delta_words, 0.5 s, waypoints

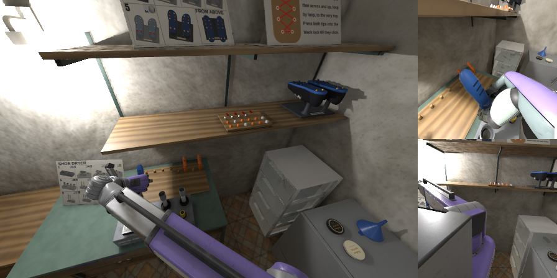R -334 602 438, -25 84 48, 94 8 34, 19, tips 15 28 122, 24 62 123, 6 61 122, -8 29 64, -17 31 57. Base. Camera 922, 0 60 80, 100 0 0

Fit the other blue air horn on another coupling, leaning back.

R left 26 up 2 near 36 tipaway 0 close 15t501513496i499495499m500496498r499500498l501499502 B500500500
